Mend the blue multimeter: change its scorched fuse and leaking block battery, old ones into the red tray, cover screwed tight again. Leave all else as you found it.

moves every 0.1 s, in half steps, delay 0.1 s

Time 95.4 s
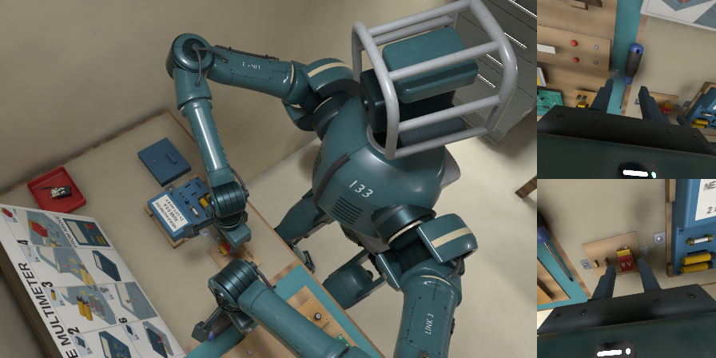C559 R498737341500600500436500577039e474652407 L503720296500600500441500581045e558642250

R500530500
R500516498
R500510500
hold
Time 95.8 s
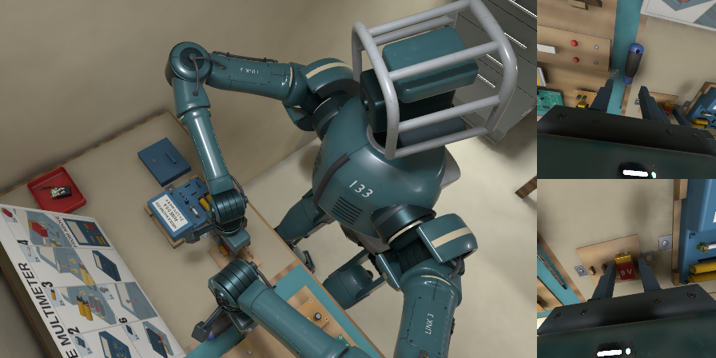C559 R498741341500600500436500577039e474655405 L503720296500600500441500581045e558642250

hold
hold
R500500500500500500460
hold
hold
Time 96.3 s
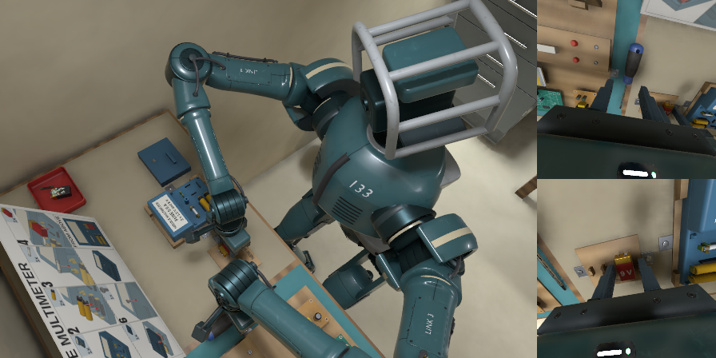C559 R498741341500600500436500577031e473655405 L503720296500600500441500581045e558642250

hold
hold
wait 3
R500476500
R500450500
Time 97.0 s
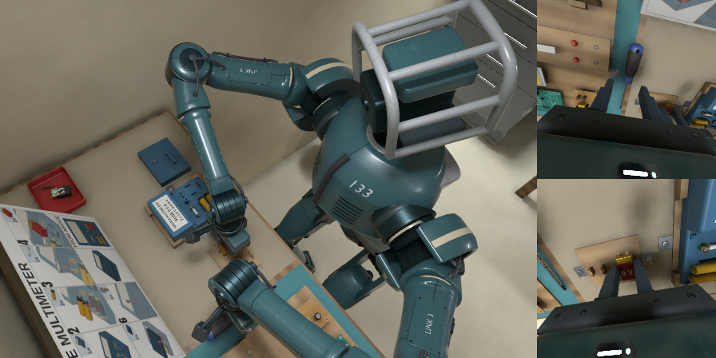C559 R498739341500600500436500577025e474654406 L503720296500600500441500581045e558642250

R495430505
R488430516
R469450545e506474566
R449476573e505490594
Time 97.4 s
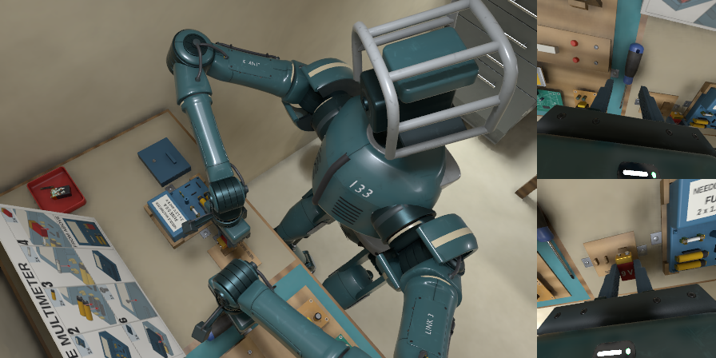C559 R495726345500600500436500577025e475648414 L503720296500600500441499581045e558642250

R438492593e507504610
R432496598500500500500
R431498600
R433502600
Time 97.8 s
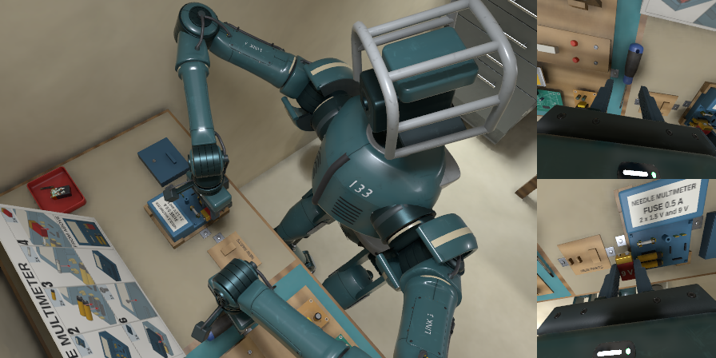C559 R483725362500600499436501577025e478651438 L503720296500600500441500581045e558642250

R441508588
R452516568
R472524539e511516531
R490528514e501508506
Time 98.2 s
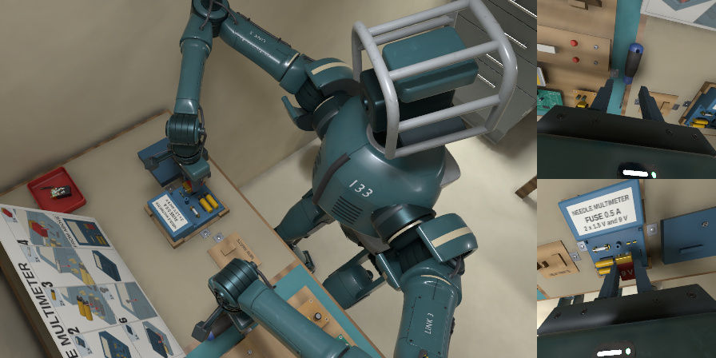C559 R471727379501600500436500577025e482656453 L503720296500600500441500581045e558642250

R498522500e497502496
R500514498
hold
hold
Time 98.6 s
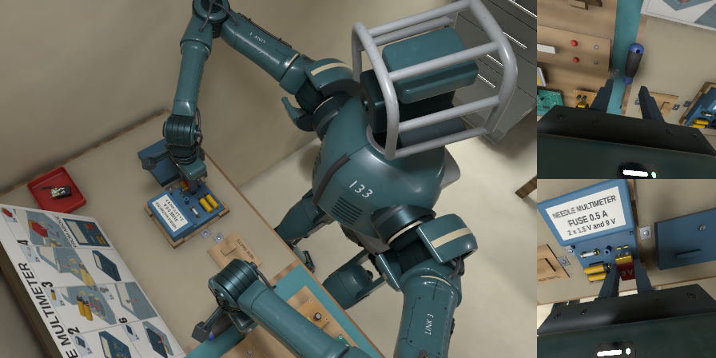C559 R471731380500600500436500577025e482656452 L503720296500600500441500581045e558643250

hold
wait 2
R502508500496500490500
R504514497495500483500
R502516498492502477500
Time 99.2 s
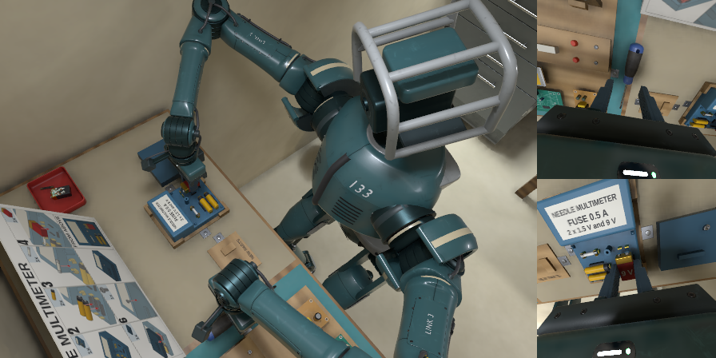C559 R471732380507600498436505577025e482658452 L503720296500600500441500581045e558643250

R500512498492502477500
R500508500493500483500
R500506500494500491500
R498504498
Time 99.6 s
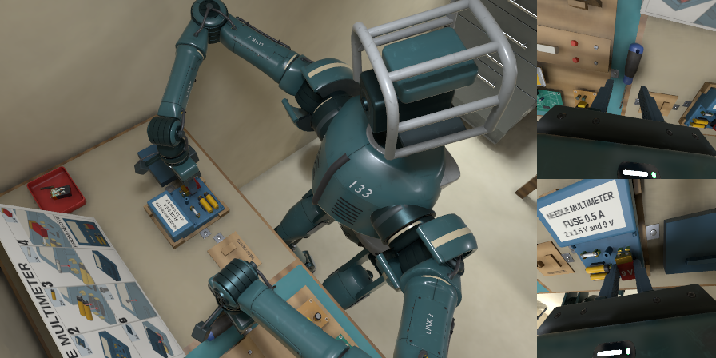C559 R471735379519598493438517576025e481661453 L503720296500600500441500581045e558643250

R496502499498500500500
R498502498493500507500
R498504500488502514500
R498504502490502514500
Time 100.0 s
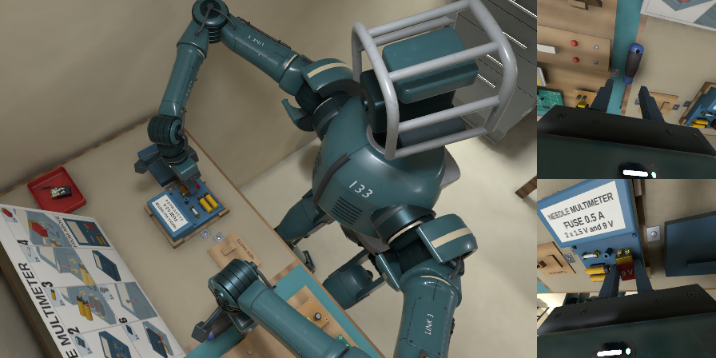C559 R471735379514598489437518576025e483662456 L503720296500600500441500581045e558643250

R495502507497500509500
R497502505507500509500
R500502502516500514500
R504504497519500515500
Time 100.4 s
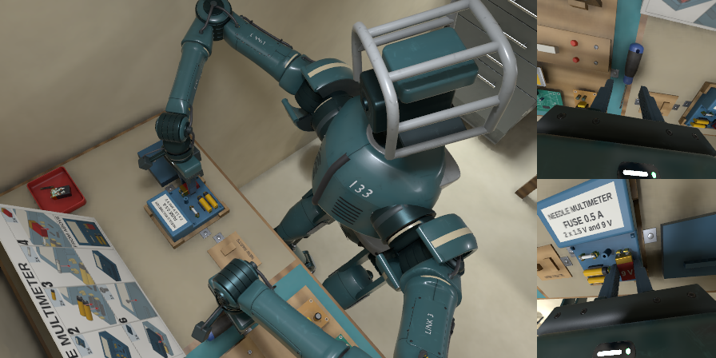C559 R470736380506599492436510576025e483661455 L503720296500600500441500581045e558643250

R502504498516500514500
R502508498
R502512500
R502516500500500500500
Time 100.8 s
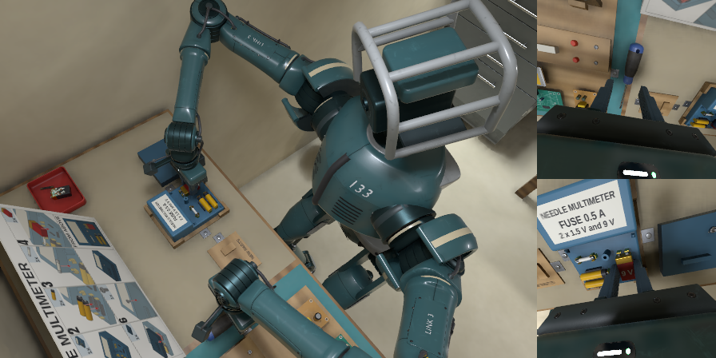C559 R470736380500600500436500577025e481659451 L503720296500600500441500581045e558642250

R502520500e497500492
R502522500
hold
hold
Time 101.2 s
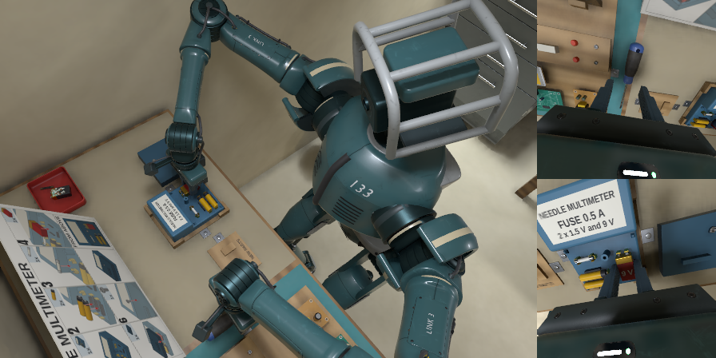C559 R470736380499600500436499577025e481658451 L503720296500600500441500581045e558643250

R502510500
R500502500500500500511
R500500500
hold
hold
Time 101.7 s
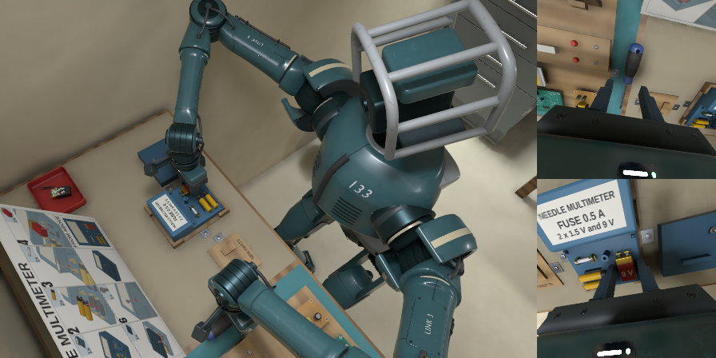C559 R470736380499600501436499577036e481658451 L503720296500600500441500581045e558643250

R500496500
R500480500
R500460502500498500500
R497450507500488500500
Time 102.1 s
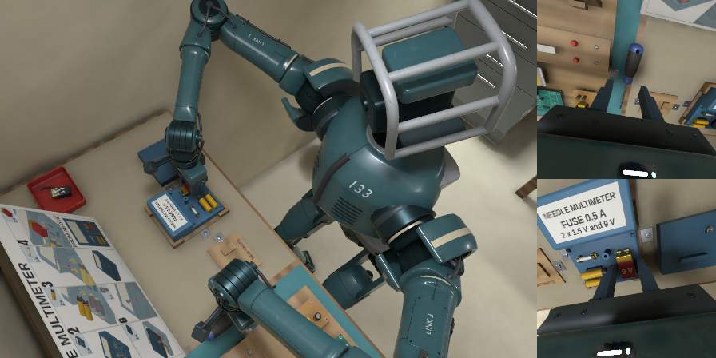C559 R470731380499600500435499576036e482657452 L503720296500600500441500581045e558643250

R490452514500474500497
R482468527500452500500
R476484538498430500497
R471496545500418500500e520512537
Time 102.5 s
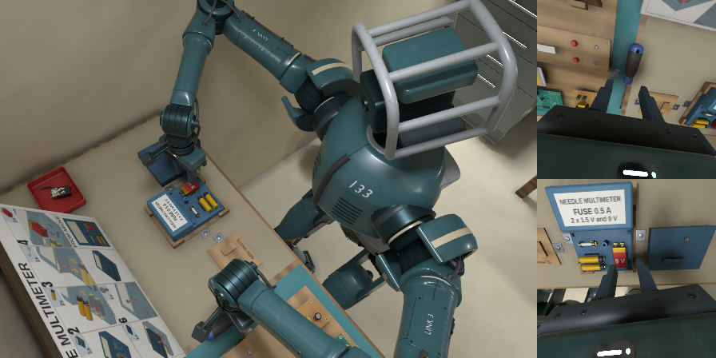C559 R467725385499600500415499552032e485657458 L503720296500600500441500581045e558643250

R469500547500414500500e519512531
R471500547500412500500e521512533
R471502549500410500496
R471500547500412500500
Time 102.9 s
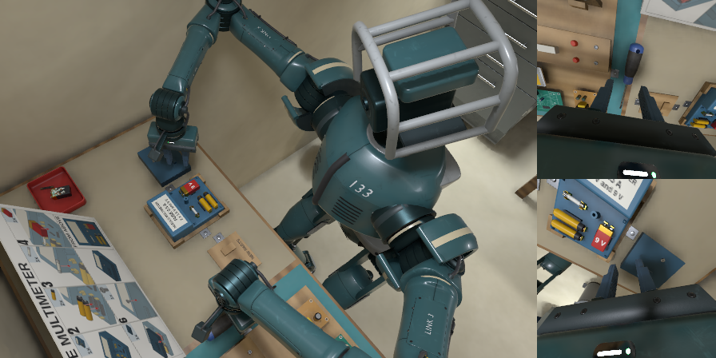C559 R460725396500600500401500484028e490660465 L503720296500600500441500581045e558642250

R471500545500414502500
R476500538500428502500
R481500531500444500500
R489500518500464500500
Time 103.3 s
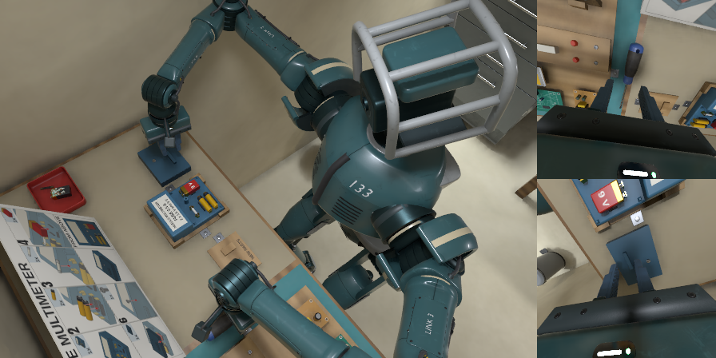C559 R456725404500600500419500441028e493663469 L503720296500600500441500581045e558642250

R494500511500480500500
R497500505500492500500
R498500502500498500500
hold
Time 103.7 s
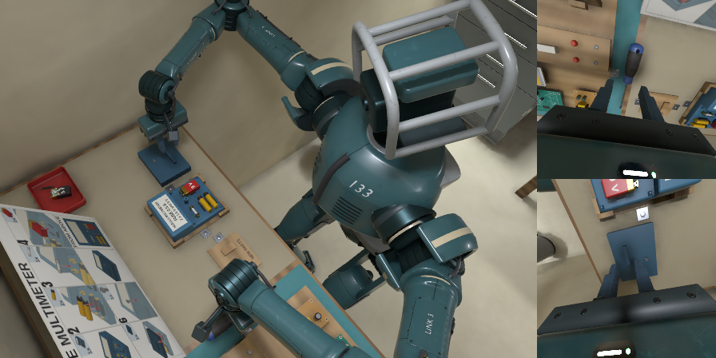C559 R455725405500600500423500436028e494664470 L503720296500600500441500581045e558642250

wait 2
R500520500500500500495
R500540500500500500492e495502495
R500556500
R498556500
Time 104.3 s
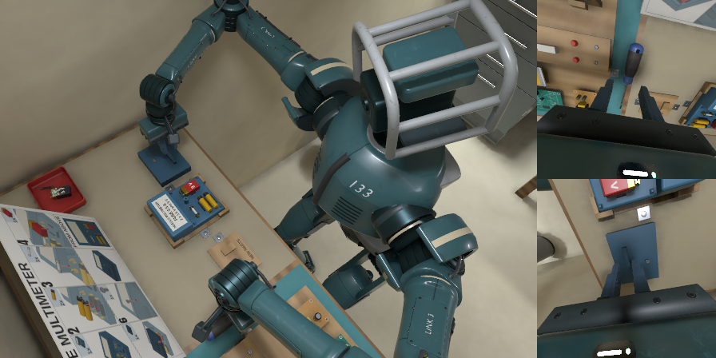C559 R455730405500600500423500436020e493665469 L503720296500600500441500581045e558642250

R500548502
R500530500
R502516500
R500510500
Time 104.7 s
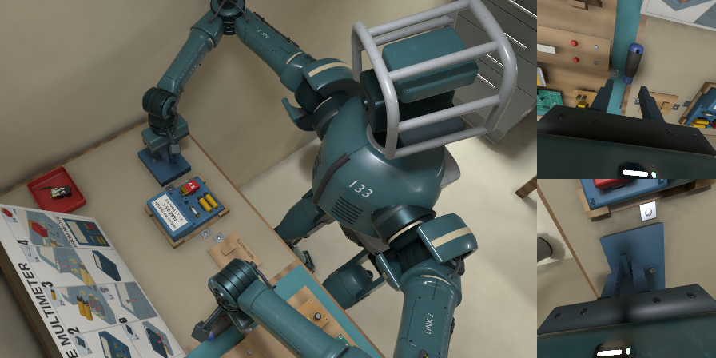C559 R455739405500600500423500436020e492666468 L503720296500600500441500581045e558642250

R500506500500500500480
hold
hold
hold
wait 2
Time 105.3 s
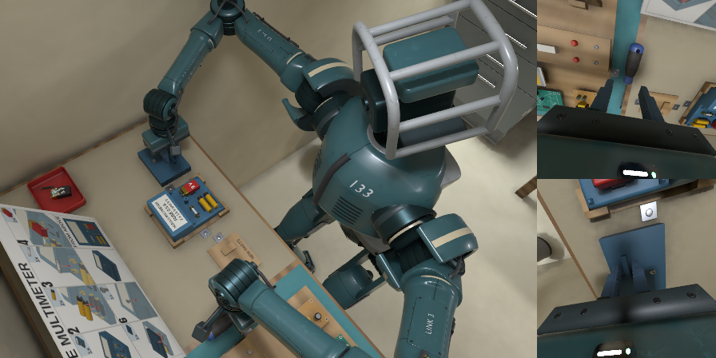C559 R455739405500600500423500436016e492666468 L503720296500600500441500581045e558642250

hold
hold
hold
hold
R500486502 L504510514
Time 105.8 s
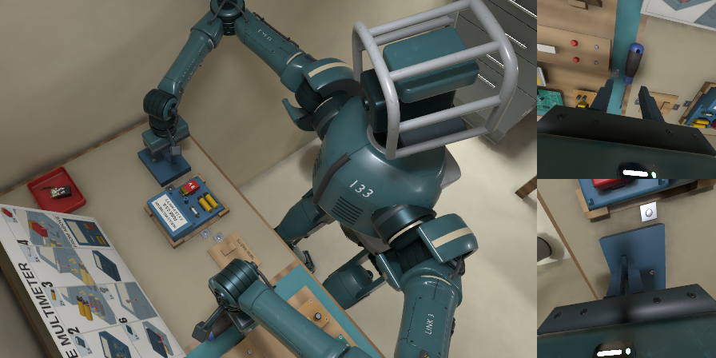C559 R455739405500600500423500436008e492666468 L503720296500600500441500581045e558642250

R500462502 L510518525
R498436500 L510518523
R501426496 L506510513
R512432484
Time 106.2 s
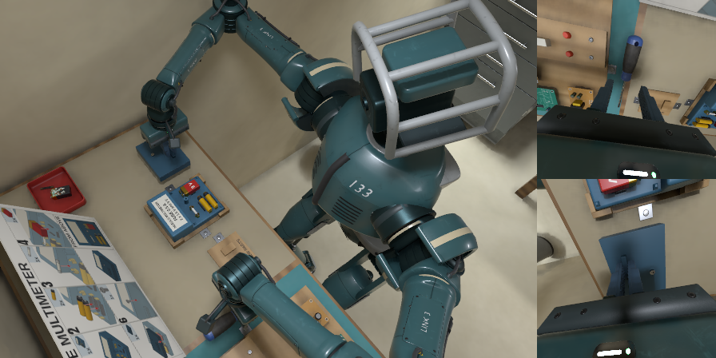C559 R455726404500600500423500436008e493665470 L505723300500600500441500581045e556643251

R525448468e494474489 L500502502
R548470444e481472473
R565488423e471472460
R573500413500498500500e465470447
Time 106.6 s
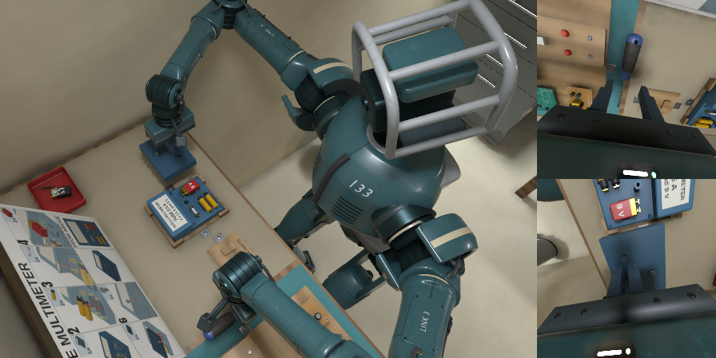C559 R464721394500600500423500436008e490659465 L505723300500600500441500581045e556643251

R575502411
R572504416
R565508423500500498500
R541516451
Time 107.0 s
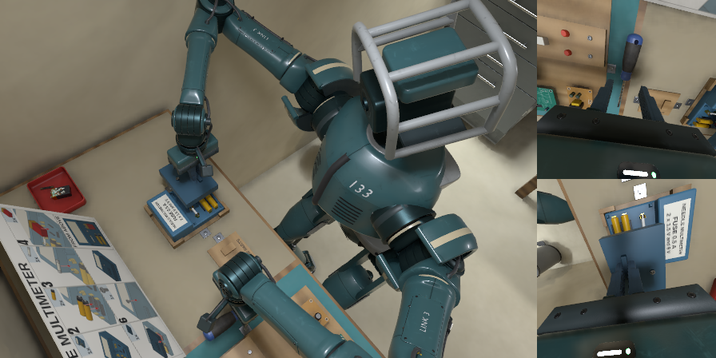C559 R480722375500600501424500435008e482654450 L505723300500600500441500581045e556643251

R517522479
R502520498
R500512500
R500506500
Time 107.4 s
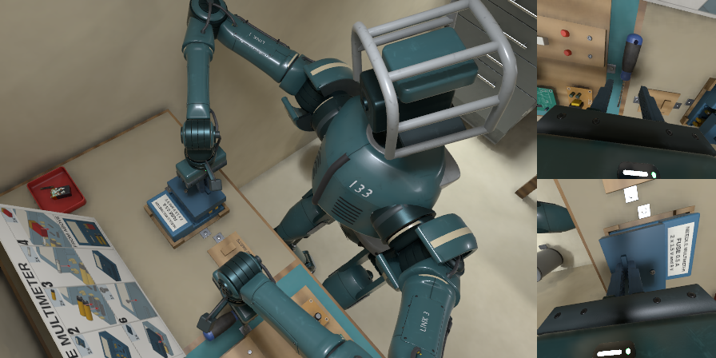C559 R481726374500600500424500436008e480655448 L504723300500600500441500581045e556643251

hold
hold
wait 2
R498508498
R497516496500502500500
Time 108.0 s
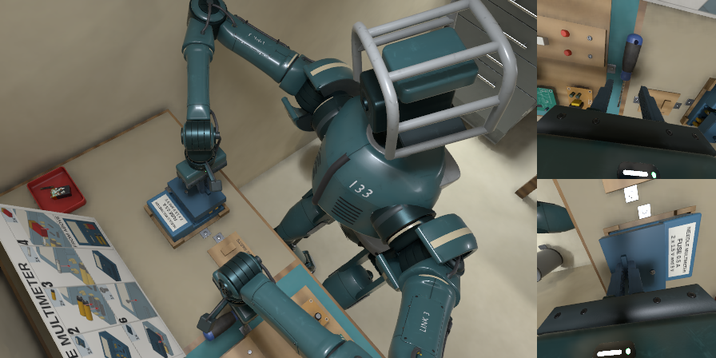C559 R481726374500600500424500435008e480655447 L505723300500600500441500581045e556643251

R497522496
R496520499
R498514498
R500508498
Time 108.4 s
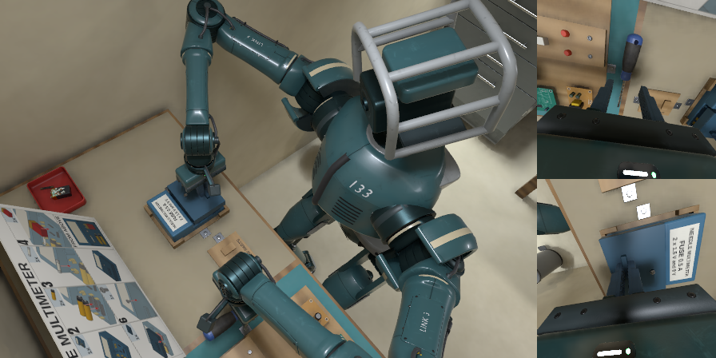C559 R480730373500600500423501436008e479657446 L505723300500600500441500581045e556643251

R500506500
hold
hold
hold
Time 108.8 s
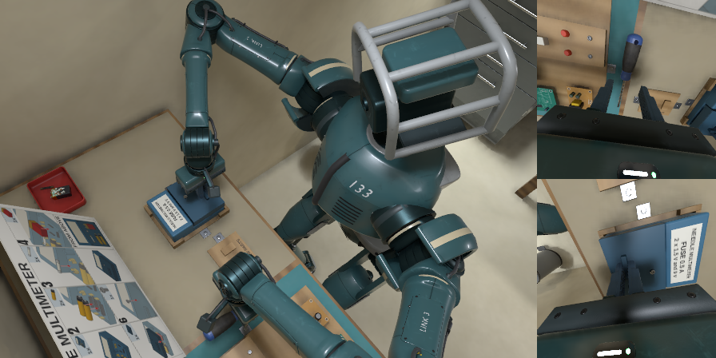C559 R480731373500600500423500436008e479657446 L505723300500600500441500581045e556643251

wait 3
R500504498
R498508498
R498510498
R498508500
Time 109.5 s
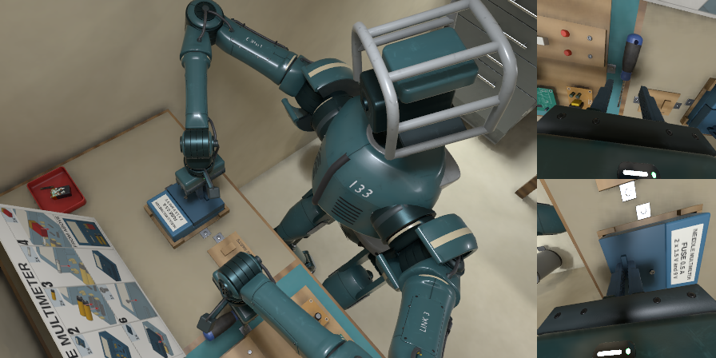C559 R480733373500600500423500436008e479658446 L505723300500600500441500581045e556643251

R500506500
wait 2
R500502500
R500500500500500500512
hold
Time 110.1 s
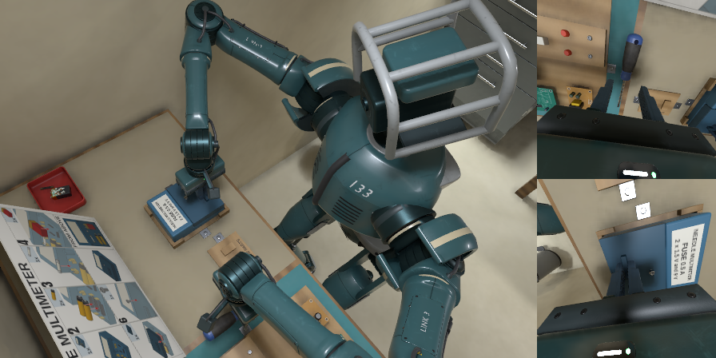C559 R480733373500600500423500436011e479658446 L505723300500600500441500581045e556643251

hold
hold
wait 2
R500480500e504486501 L500528500
R500458500e509476505 L500556502
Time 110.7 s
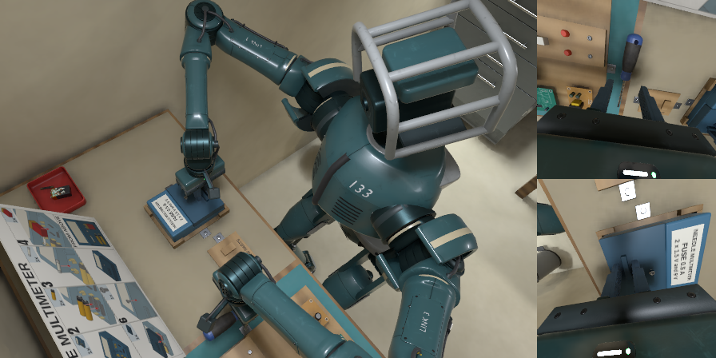C559 R480731373500600500423500436020e479657446 L504725300499600500441499581045e555644251

R500438500e511472508 L502578502
R500430500e512474510 L502580502
R500424500e513472508 L502566502
R500426498e513472506 L500546502
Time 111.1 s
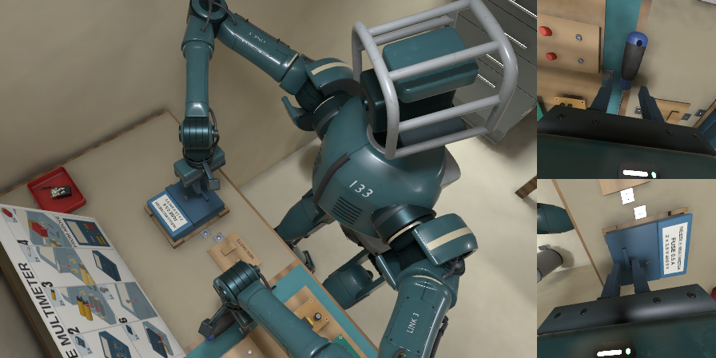C559 R480717373500600500423500436020e482651448 L505740300500600500441500581045e550650251

R500436500e511478502 L498526500500500500500
R500450500e509482503 L500514500
R500468500e506486501 L500506500
R500480500
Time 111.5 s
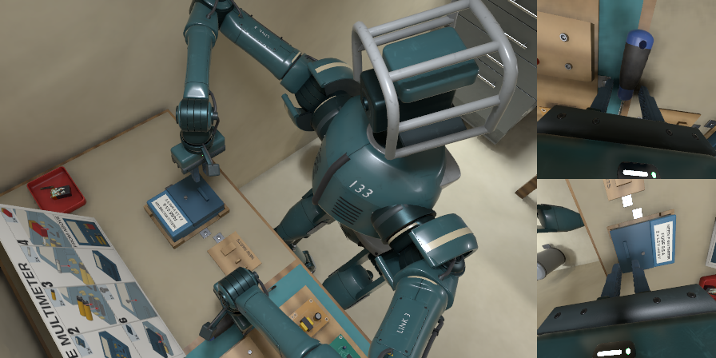C559 R480706373500600500423500436020e484647448 L505744301500600500441500581045e549652252

R498490500
hold
hold
L500500500500500500460
